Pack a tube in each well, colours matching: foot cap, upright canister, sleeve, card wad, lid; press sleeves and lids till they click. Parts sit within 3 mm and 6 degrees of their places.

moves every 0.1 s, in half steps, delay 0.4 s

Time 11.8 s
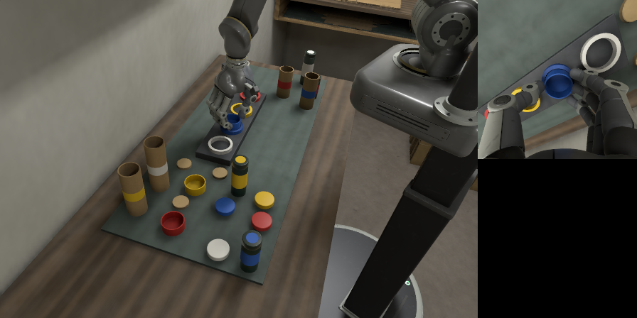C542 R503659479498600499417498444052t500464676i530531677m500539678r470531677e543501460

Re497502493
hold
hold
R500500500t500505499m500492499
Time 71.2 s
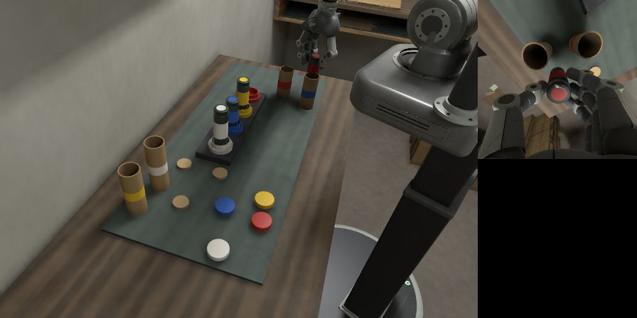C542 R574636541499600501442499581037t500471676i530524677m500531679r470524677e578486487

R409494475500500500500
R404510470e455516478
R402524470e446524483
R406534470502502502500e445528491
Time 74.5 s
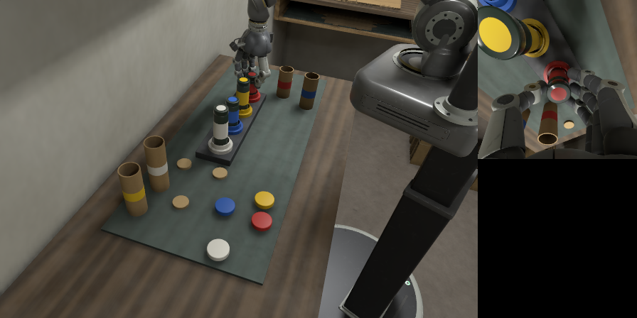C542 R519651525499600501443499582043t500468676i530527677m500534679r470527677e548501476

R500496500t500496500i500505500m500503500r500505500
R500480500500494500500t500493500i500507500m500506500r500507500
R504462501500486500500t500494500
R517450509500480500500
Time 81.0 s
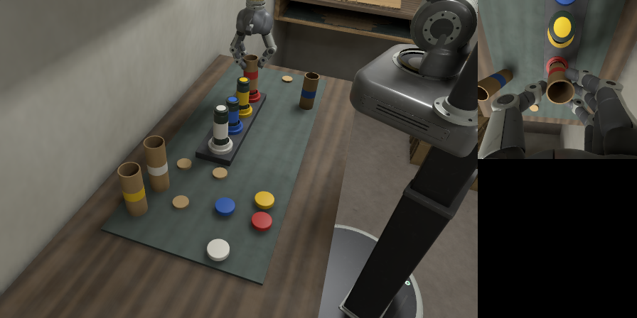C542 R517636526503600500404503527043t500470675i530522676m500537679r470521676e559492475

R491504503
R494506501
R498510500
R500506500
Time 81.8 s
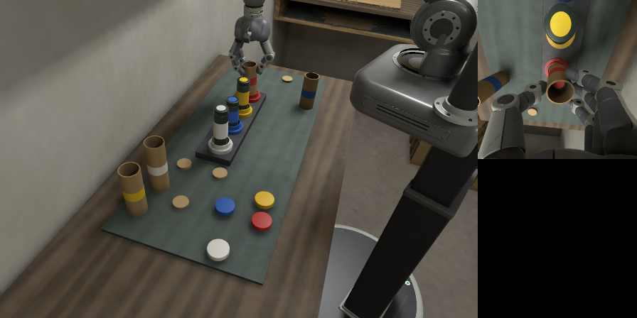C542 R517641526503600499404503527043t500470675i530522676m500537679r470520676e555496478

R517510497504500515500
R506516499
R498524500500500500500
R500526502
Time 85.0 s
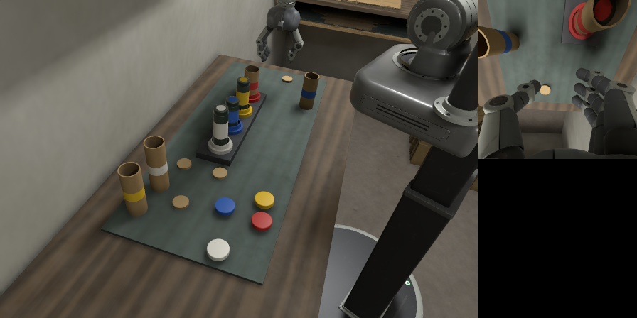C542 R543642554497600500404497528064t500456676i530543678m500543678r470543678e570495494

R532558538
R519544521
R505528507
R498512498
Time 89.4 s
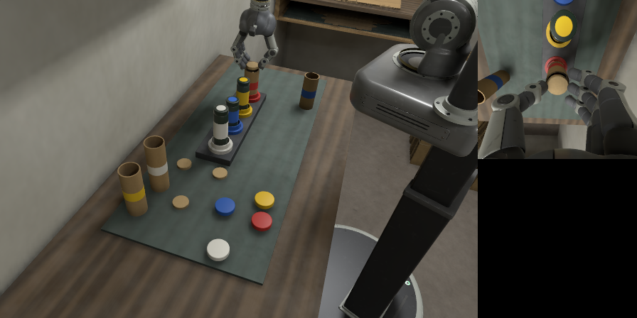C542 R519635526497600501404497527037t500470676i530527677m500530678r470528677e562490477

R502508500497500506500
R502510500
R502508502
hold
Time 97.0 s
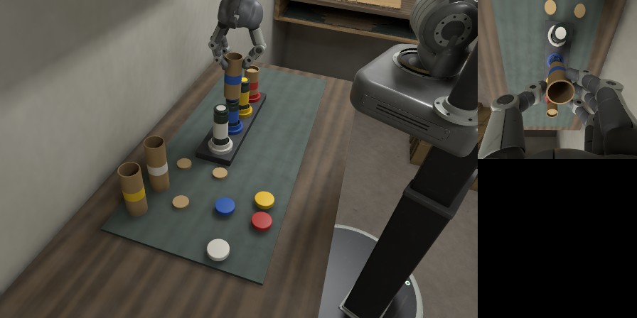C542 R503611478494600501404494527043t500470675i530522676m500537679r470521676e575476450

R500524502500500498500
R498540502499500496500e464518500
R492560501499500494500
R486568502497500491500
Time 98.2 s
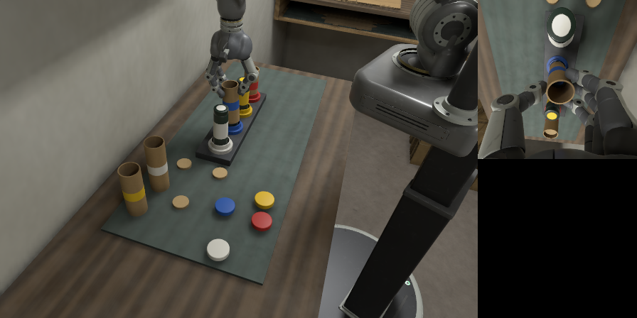C542 R502634479504600500404504527043t500470675i530522676m500537679r470520675e555488453

R498510502
R498510502
hold
hold
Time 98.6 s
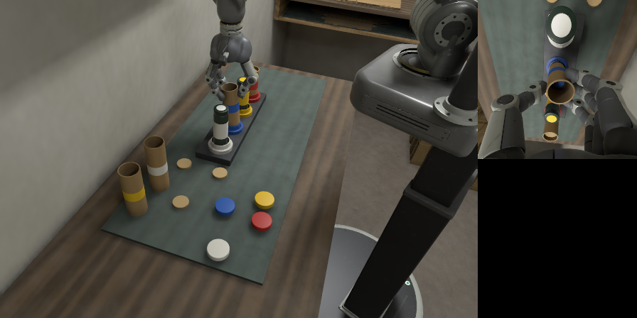C542 R501636478504600500404504527043t500470675i530522676m500537679r470520675e554489454

hold
R502498502
R502488502
R500488502
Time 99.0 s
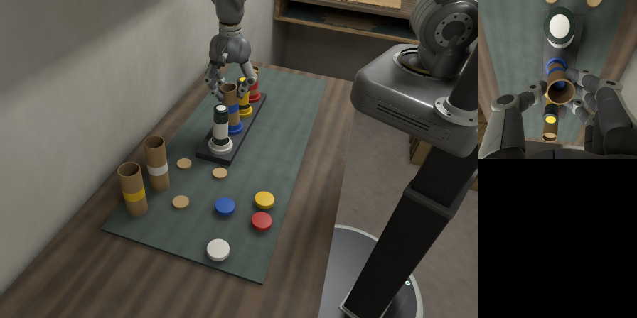C542 R501636478504600500404504527043t500471675i530522676m500537679r470520675e553489454

hold
hold
hold
R506500501496500501500
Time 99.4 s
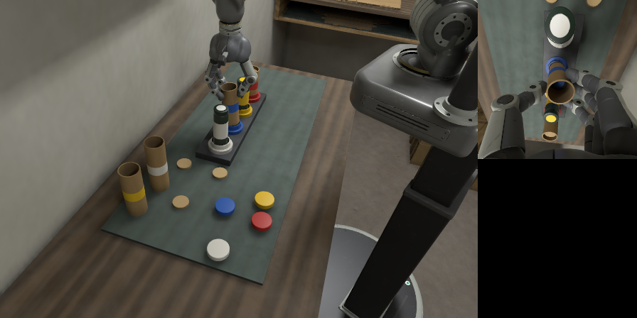C542 R501635479504600500404504527043t500470675i530522676m500537679r470520675e554489453

R510500500493500503500
R506502501
R502504500
R500506498
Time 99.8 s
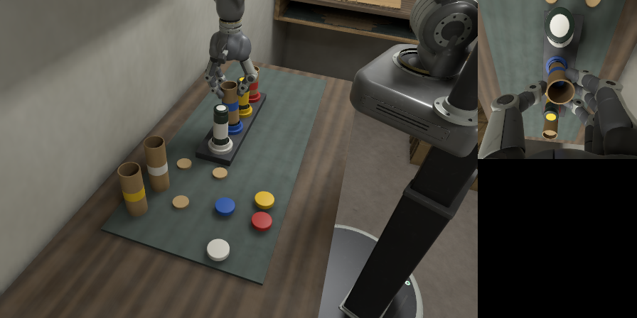C542 R501634479504600500404504527043t500470675i530522676m500537679r470520675e555488453

R500506500
R500504502
R498502502
R494502501
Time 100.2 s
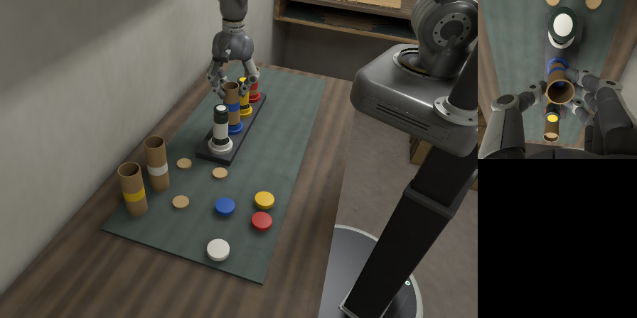C542 R502635479503600497404503527043t500470675i530522676m500537679r470520675e556488456

R494502501i500497499r500500501
R498506502
R500508500
hold
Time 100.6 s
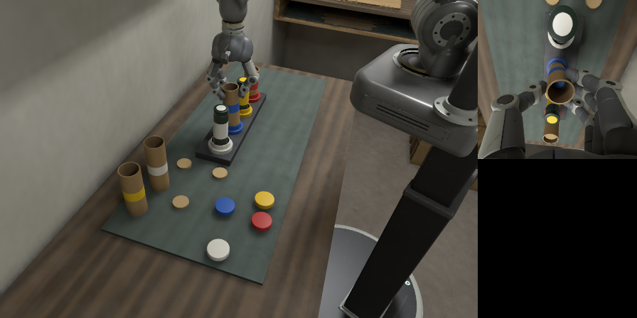C542 R502636479503600497404503527043t500470675i530522676m500537679r470520675e555488456

Rt500514496m500476493r500499499
hold
R500500502
hold
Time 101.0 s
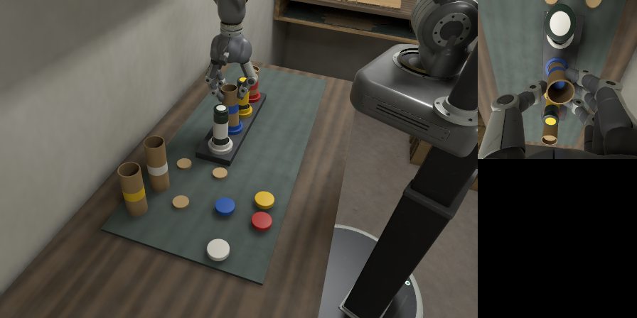C542 R501637479503600497404504527043t500470675i530522676m500537679r470520676e554489456

hold
R511502496504500511500
R521506493507500517500
R519510495504500513500
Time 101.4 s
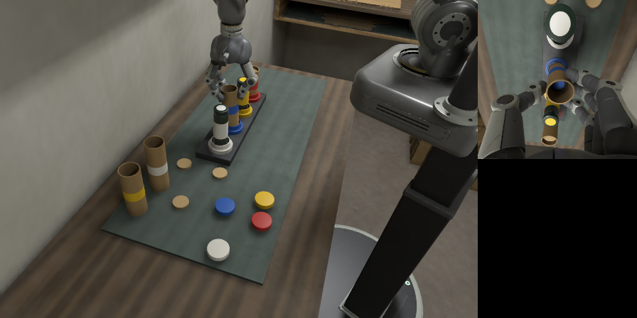C542 R501637479503600497404504527043t500470675i530522676m500536679r470520675e554490456

R506518499
R500526500
R500526498
R502522498
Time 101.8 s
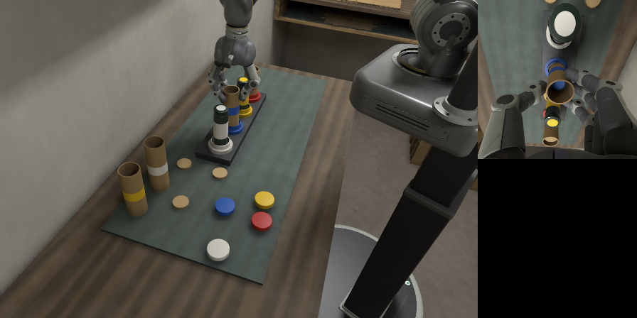C542 R502638478498600499404499527043t500470675i530521676m500536679r470520675e556487456

R502528500500500500500t500517494m500483497
R500528500
hold
hold
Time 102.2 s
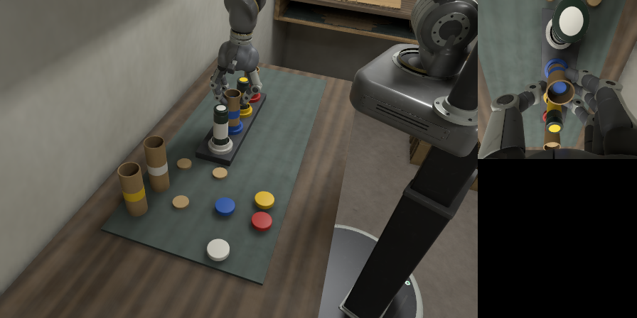C542 R503641478494600500404494527043t500470675i530521676m500536678r470519675e555488457

R500522502
R500520502t500511497i500498499m500485498r500499500
R500510502t500504499i500499500m500495500r500499500
R500500502t500499500i500501500m500501500r500501500
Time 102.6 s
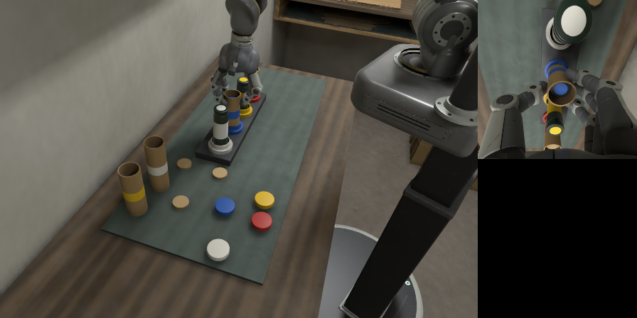C542 R504642478493600500404494527043t500472673i530522676m500538678r470520675e555489457

R500498502t500498500i500502500m500502500r500502500
Rt500497500i500503500m500503500r500504500
Rt500496500i500505500m500503500r500505500
R500498500t500486501i500521501m500511499r500521501
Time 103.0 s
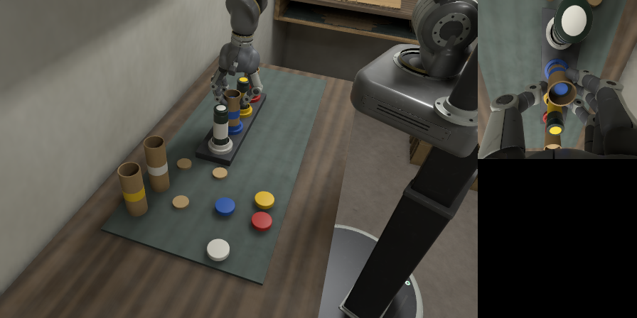C542 R504642478494600500404494527044t500472673i530522676m500539679r470520675e555489457

R500490500t500486502i500525502m500512499r500525502
R500478500i500518501m500506499r500519502
R500466500t500493501i500506501m500498500r500507501
R497458495i500499501m500494501r500500501
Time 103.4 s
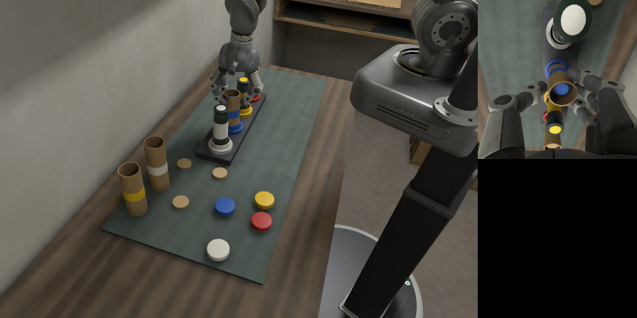C542 R504642478494600500404494527052t500468674i530526676m500543679r470525675e555489457

R482454473500500498500i500498500m500493500
R466454450
R451462429500500498500i500499500
R441474415m500499500
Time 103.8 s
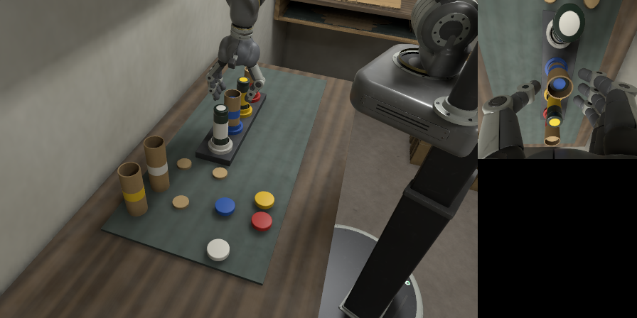C542 R504636478494600500404494527071t500455675i530546678m500550678r470545678e558486456

R437484413500500498500
R437492413500500498500
R435496412e467524454
R435502412498500498500e465530454
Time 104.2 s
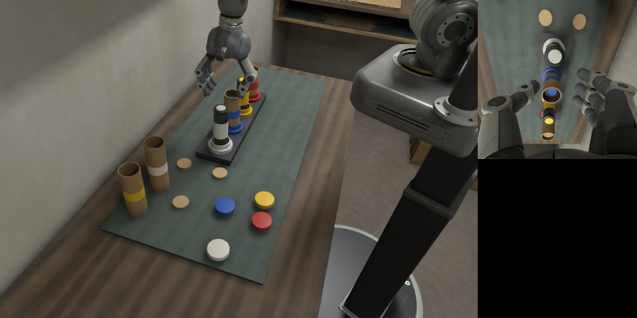C542 R495627466495600500404495527067t500454675i530544678m500544678r470544678e561483449

R435504412
R435506412
R437506413
R437506415500500500500
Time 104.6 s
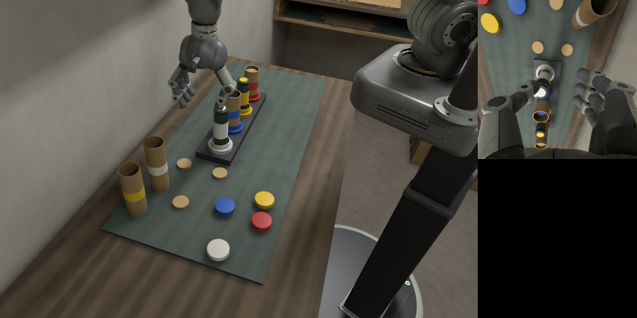C542 R481625446497600501404497527067t500454675i530544678m500544678r470544678e555487438

R435506414
R435508414500500500500
R437510413498498500500
R439512415498498500500
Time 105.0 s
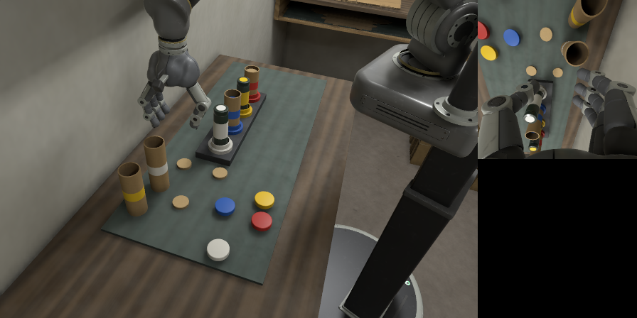C542 R467626426498600500404498527067t500454675i530544678m500544678r470544678e547495429

R445516426500500500500
R457520440500500500500
R475524468
R491522492
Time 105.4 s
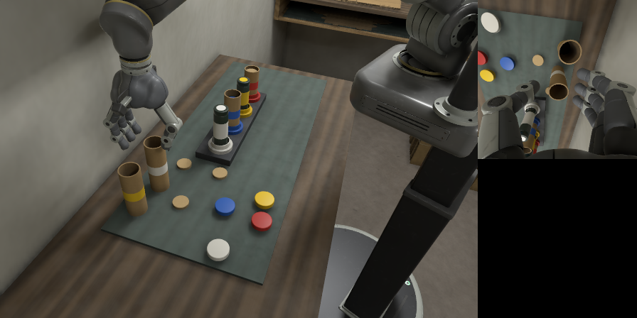C542 R452628407500600500404500527067t500454675i530544678m500544678r470544678e538508420

R500512502
hold
hold
hold
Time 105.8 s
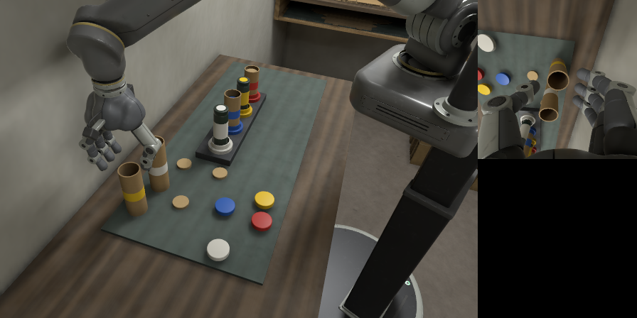C542 R444633396501600501404500527067t500454675i530544678m500544678r470544678e532521414

R502532500t500504500i500496500m500496500r500496500
R502560500t500512500i500488500m500488500r500488500
R500552500i500488500m500488500r500488500
R498524500t500512500i500489500m500489500r500488500
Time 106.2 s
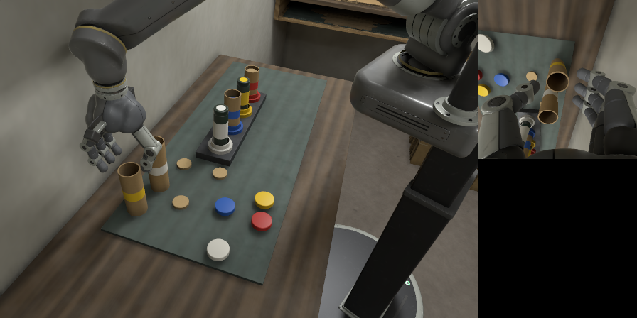C542 R444634396500600500404500527067t500454675i530544678m500544678r470544678e531522414

R502508502t500502500i500498500m500499500r500498500
Rt500503499i500500499m500498499r500500499
Rt500505499i500499499m500496499r500500499
R500502500
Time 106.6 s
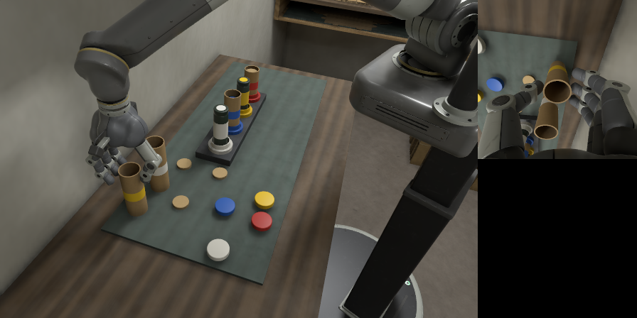C542 R444644396500600500404500527048t500463676i530534678m500535678r470534678e529527414

Rt500507499i500497500m500494500r500497500
Rm500493499
Ri500498500m500492499r500497500
Rt500506499i500498500m500491499
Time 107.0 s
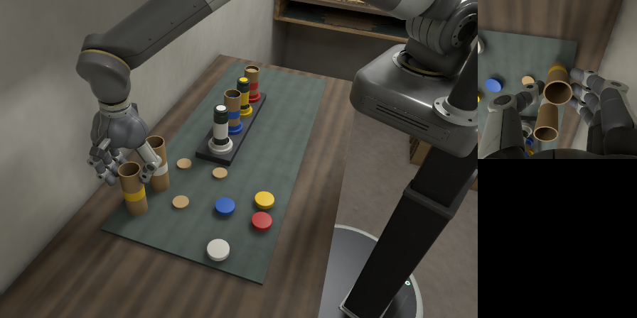C542 R444644396500600500404500527047t500465675i530532678m500535678r470532677e529527414

R500498500t500508498i500497499m500490498r500497499
R500484500t500515496i500494498m500487497r500495498
R504466501t500518495i500493498m500485497r500493498
R522448500i500494499m500484497
R545436499500498500500m500481496r500496500
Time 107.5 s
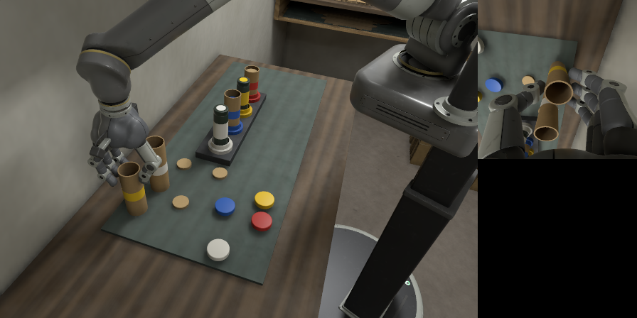C542 R444644396500600500404500527046t500466675i530529678m500535678r470529677e529527414

R562430502t500515496i500497500m500478495r500496500
R574428508500498500500t500516495m500477494r500495499
R576428521e567410509
R575428535e570416516
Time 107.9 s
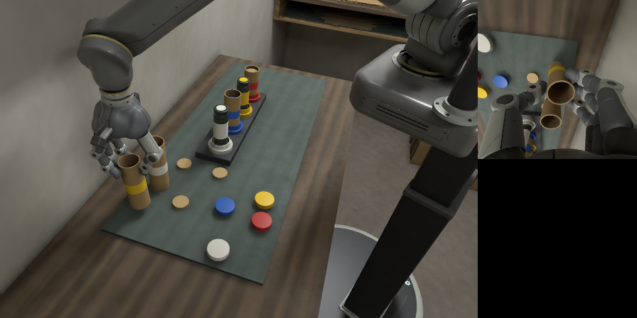C542 R448636396500600500404500527044t500470675i530522676m500538679r470523676e532521414

R571434550502500500500
R562440567
R556446578
R549454587
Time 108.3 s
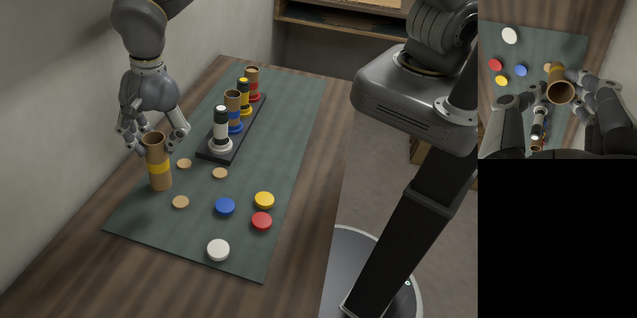C542 R463620399498600500403498525044t500470675i530521676m500537679r470522676e545501416

R544462592
R541466598
R538472600500502500500
R538478602
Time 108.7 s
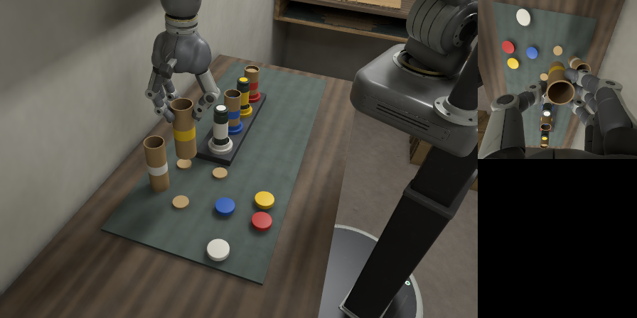C542 R477607414497600500403497525044t500470675i530521676m500537679r470521676e560486423

R538482602
R538486602502502498500
R538490602502502500500
R538494602
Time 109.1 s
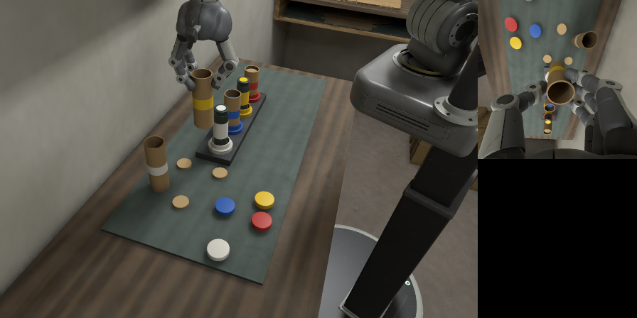C542 R486600436497600500403497526044t500470675i530521676m500537679r470521676e570478433

R538498602
R538500602
R538502600502500500500
R539504598
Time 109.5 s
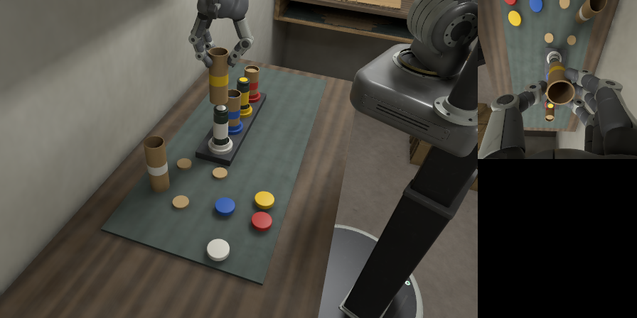C542 R495598458496600500404496527044t500470675i530521676m500537679r470521676e577474441

R539506596e499502518
R536508589
R530512574502502502500
R524516561t500516496i500497499m500476494
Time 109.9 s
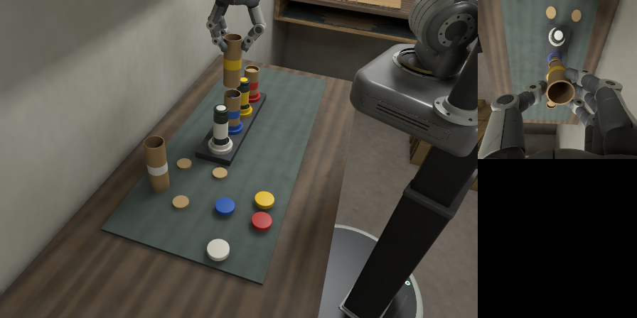C542 R502598478496600501404496526044t500470675i530521676m500537679r470521676e581473447

R513518533
R503518509
R498512498
R500504498
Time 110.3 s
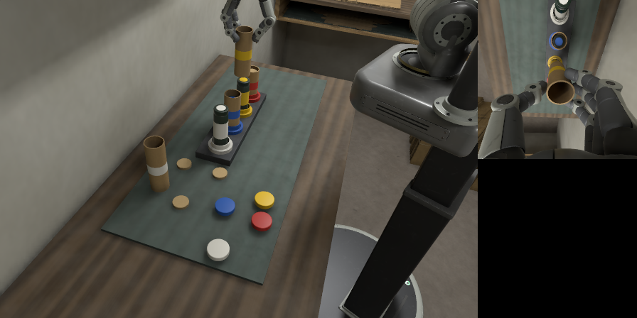C542 R511600499495600501404495527044t500470675i530521676m500537679r470521676e580474452

hold
hold
R500510498498500498500
R498522498
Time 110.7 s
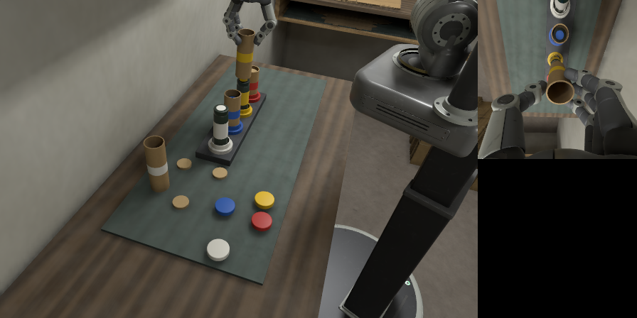C542 R512603502495600501404495527043t500470676i530520676m500537679r470521676e578475453

R498524500
R500526500500500498500
R498548502499500496500
R491574503497500493500
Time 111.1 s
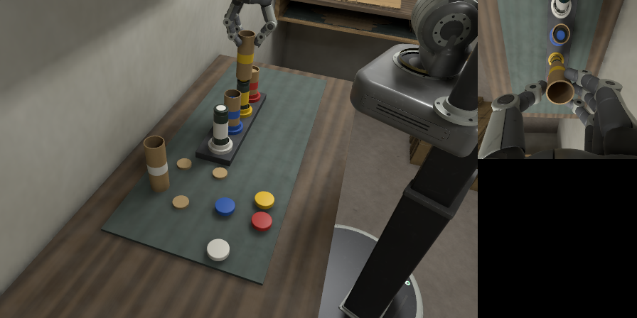C542 R512605501496600501404496527043t500470676i530520676m500537679r470521676e577475454

R485586504497500491500
R485582504498500489500
R496556501
R504530499500500498500
